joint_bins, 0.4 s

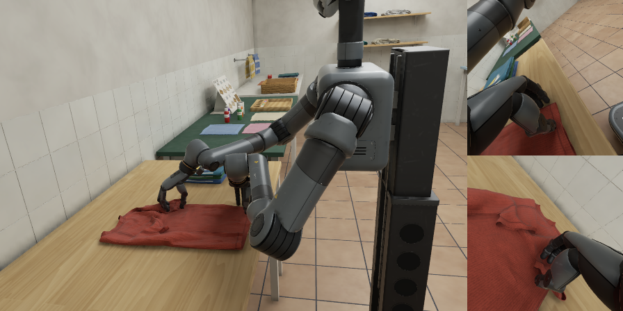R joints 36 32 -52 90 27 -55 36, 632 -62 20, 2 1 -100, 92 39 2, 34, tips 16 21 124, 26 72 125, 6 72 125, -15 72 121. L joints 26 31 -63 120 40 -63 -5, 368 -83 21, 0 0 -100, -15 99 0, 36, tips 17 -20 124, 26 -73 125, 6 -73 125, -15 -73 121. Torso joints 668. Base. Camera 132 970 586, 23 -92 -33, -97 -22 -7

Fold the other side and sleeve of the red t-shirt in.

128 128 128 128 128 128 128 53 128 134 128 127 121 128 128 122 128 128 122 128 128 128 128 128 128 128 128 55 128 121 128 127 135 128 128 134 128 128 134 128 128 128 128 128
